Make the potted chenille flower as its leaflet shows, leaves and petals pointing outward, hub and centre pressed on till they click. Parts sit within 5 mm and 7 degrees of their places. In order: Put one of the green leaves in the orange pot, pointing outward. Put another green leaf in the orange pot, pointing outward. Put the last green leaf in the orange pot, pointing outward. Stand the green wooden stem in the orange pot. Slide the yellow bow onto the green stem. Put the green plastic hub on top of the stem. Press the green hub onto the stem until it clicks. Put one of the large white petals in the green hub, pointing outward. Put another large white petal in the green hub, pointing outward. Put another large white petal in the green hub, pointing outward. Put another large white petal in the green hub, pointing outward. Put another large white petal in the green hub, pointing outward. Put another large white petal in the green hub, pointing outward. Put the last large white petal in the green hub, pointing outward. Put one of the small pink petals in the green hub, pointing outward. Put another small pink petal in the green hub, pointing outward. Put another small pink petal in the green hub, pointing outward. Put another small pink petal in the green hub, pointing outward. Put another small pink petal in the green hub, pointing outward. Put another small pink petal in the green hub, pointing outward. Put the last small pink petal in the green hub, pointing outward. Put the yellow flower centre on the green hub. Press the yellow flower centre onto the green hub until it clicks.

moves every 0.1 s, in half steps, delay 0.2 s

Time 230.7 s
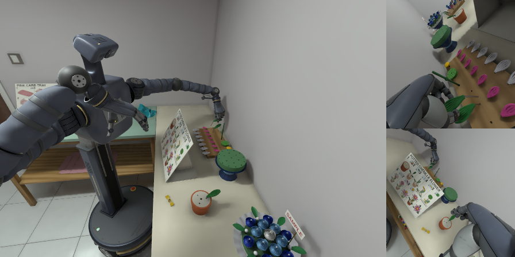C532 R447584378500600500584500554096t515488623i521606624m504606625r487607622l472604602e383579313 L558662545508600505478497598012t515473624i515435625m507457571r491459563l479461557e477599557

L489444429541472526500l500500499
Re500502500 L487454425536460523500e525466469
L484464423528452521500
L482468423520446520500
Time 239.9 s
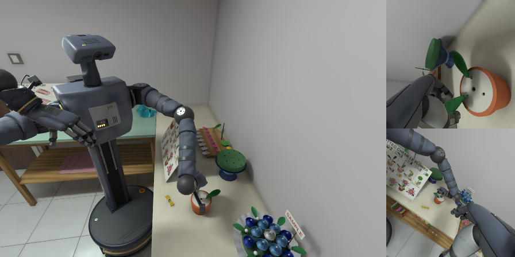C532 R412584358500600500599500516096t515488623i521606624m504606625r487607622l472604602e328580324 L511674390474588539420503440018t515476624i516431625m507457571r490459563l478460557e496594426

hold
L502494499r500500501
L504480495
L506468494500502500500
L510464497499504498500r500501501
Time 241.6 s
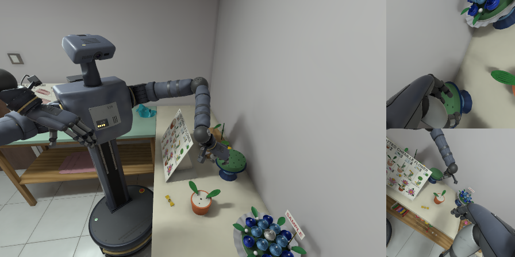C532 R412584358500600500599500516096t515488623i521606624m504606625r487607622l472604602e328580324 L541649409500592538402493519020t515478624i516428625m507457574r490460566l478460559e514572471

L556500549497556499500
L544506547498558492500e489536597
L534510545495548487500e485536588
L530514545490528482500
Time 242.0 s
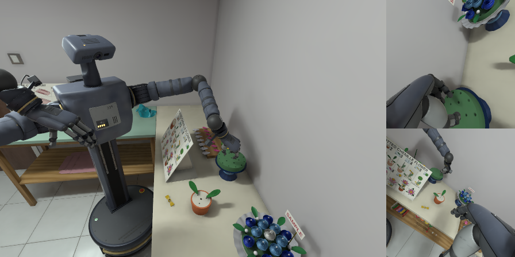C532 R412584358500600500599500516096t515488623i521606624m504606625r487607622l472604602e328580324 L556647421509594533413491549020t515478624i515428625m507457574r490460566l478460559e514575494

L520512532491514487500
L508506514494504494500
hold
hold
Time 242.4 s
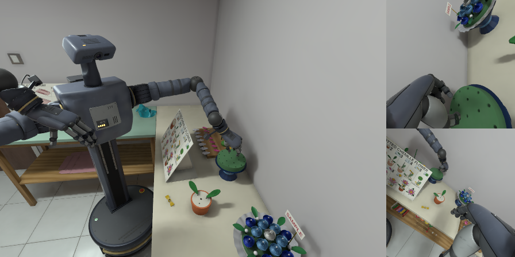C532 R412584358500600500599500516096t515488623i521606624m504606625r487607622l472604602e328580324 L564649430526594524427503569020t515478624i515428625m507457574r490460566l478460559e510582510

hold
B500500504
B500500515
B500500532
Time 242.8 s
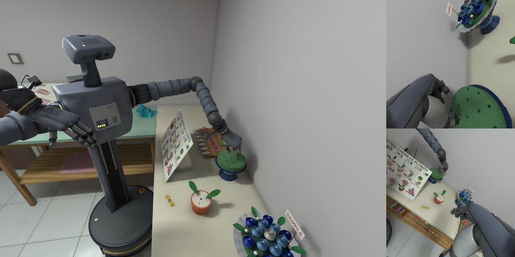C532 R412584358500600500599500516096t515488623i521606624m504606625r487607622l472604602e328580324 L564649430527594523427504569020t515478624i515428625m507457574r490460566l478460559e510582510

R504500503 L502500504 B500500548
B500500560
L502502505 B500500566
L500500504 B500500568
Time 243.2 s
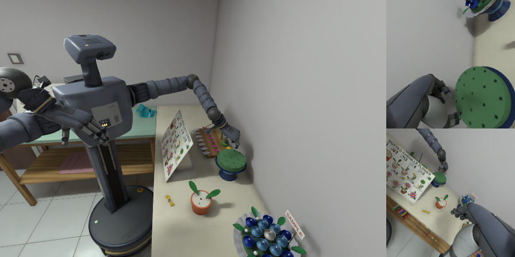C532 R420584361500600500597500525096t515488623i521606624m504606625r487607622l472604602e340580320 L565649445524594525422504562020t515478624i515428625m507457574r490460566l478460559e505582521

B500500566
B500500559
B500500548
L499500496 B500500534
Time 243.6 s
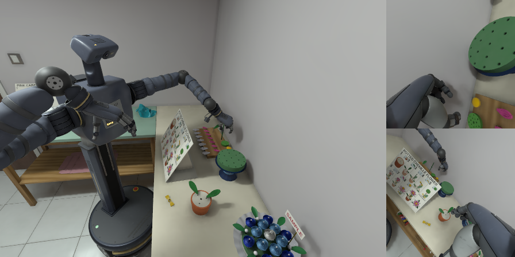C532 R438584371500600500590500544096t515488623i521606624m504606625r487607622l472604602e368580314 L563649484519594529411504545020t515478624i515428625m507457574r490460566l478460559e488582545

B500500517
R498500496 L500498496
L499498494
R498500496
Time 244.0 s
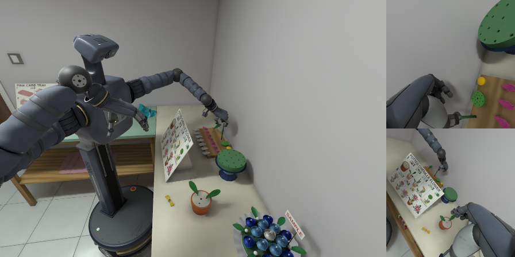C532 R447584378500600500585500553096t515488623i521606624m504606625r487607622l472604602e383580313 L558649504515594531406504535020t515478624i515428625m507457574r490460566l478460559e478582556

hold
hold
hold
hold
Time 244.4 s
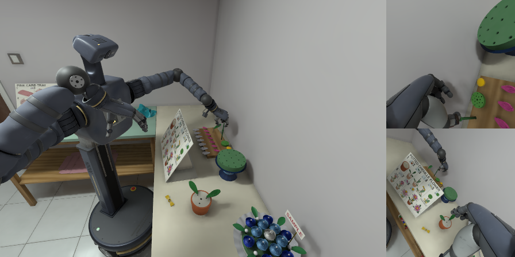C532 R446584377500600500585500553096t515488623i521606624m504606625r487607622l472604602e383580313 L559649502516594531406504535020t515478624i515428625m507457574r490460566l478460559e478582556

L500500500500500502500
L501500508495498511500
L502500516492496523500
L497496528489500533500
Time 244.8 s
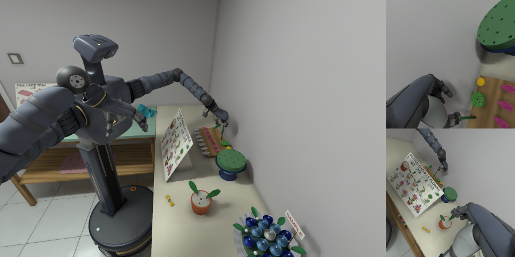C532 R446584377500600500585500553096t515488623i521606624m504606625r487607622l472604602e383580313 L558649502514594531406502535020t515478624i515428625m507457574r490460566l478460559e479582556

L492486539488510535500
L488474558489526525500
L488468574491536513500
L498478591493532511500
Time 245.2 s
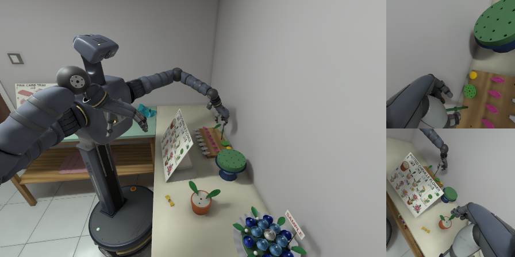C532 R446584377500600500585500553096t515488623i521606624m504606625r487607622l472604602e383580313 L557648509493597523410484540020t515478624i516428625m507457574r490460566l478460559e478582556

L509494600494524517500
L512518597494528517500
L509538588495538511500
L501554570496550502500
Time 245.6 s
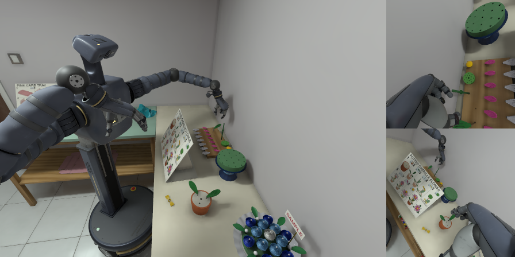C532 R446584377500600500585500553096t515488623i521606624m504606625r487607622l472604602e383580313 L556644527489597520421479557020t515478624i516428625m507457574r490460566l478460559e471584562

L495562551493556495500
L492564537491558487500e509522491
L489560529490556481500e502520498
L486538524485544469500
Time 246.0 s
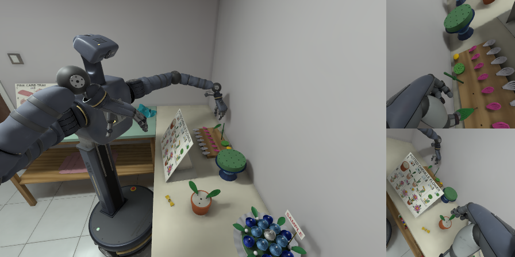C532 R446584377500600500585500553096t515488623i521606624m504606625r487607622l472604602e383580313 L557657543494598518450481584020t515478624i516428625m507457574r490460566l478460559e474588561

L484516520480528460500
L492514515484512467500
L501522508492502481500
L506518499497498492500
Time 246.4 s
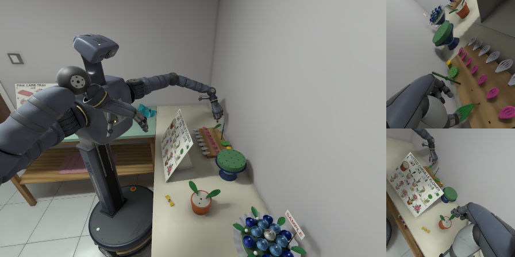C532 R446584377500600500585500553096t515488623i521606624m504606625r487607622l472604602e383580313 L555664548521598505473500596020t515478624i516428625m507457574r490460566l478460559e469592565

hold
hold
hold
hold
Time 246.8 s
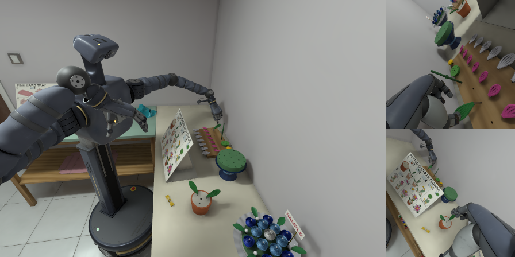C532 R447584377500600500585500553096t515488623i521606624m504606625r487607622l472604602e383580313 L557667548526596503473504596020t515478624i516428625m507457574r490460566l478460559e467593566

hold
L504520504498488498500
L507540507496476496500
L509548509498478498500
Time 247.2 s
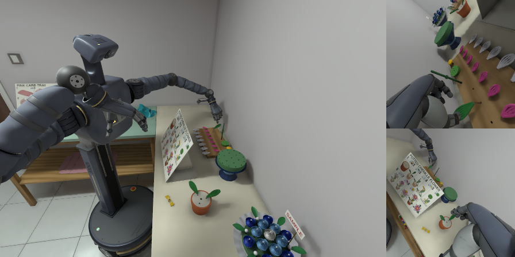C532 R446584377500600500585500553096t515488623i521606624m504606625r487607622l472604602e383580313 L556667548527596503473504596020t515478624i516428625m507457574r490460566l478460559e467593566

L511546507500488498500
L510540503
L508528501
L504514500500500500500
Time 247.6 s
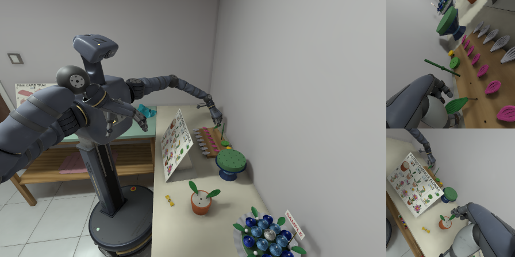C532 R446584377500600500585500553096t515488623i521606624m504606625r487607622l472604602e383580313 L558677550528596506459506591020t515478624i516428625m507457574r490460566l478460559e468596565

hold
hold
hold
Lt500497500i500504500
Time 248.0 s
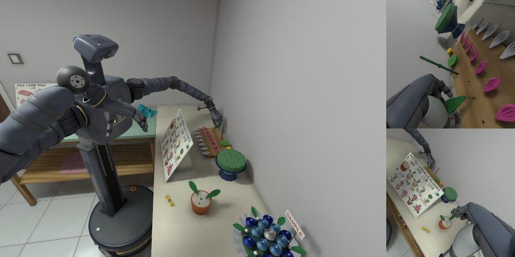C532 R446584377500600500585500553096t515488623i521606624m504606625r487607622l472604602e383580313 L559680550528596505459506591020t515478624i516428625m507457574r490460566l478460559e470598563

Lt500496500
Li500505500
Lt499496500i499505500
Li500505500
Lt500499500i500503500
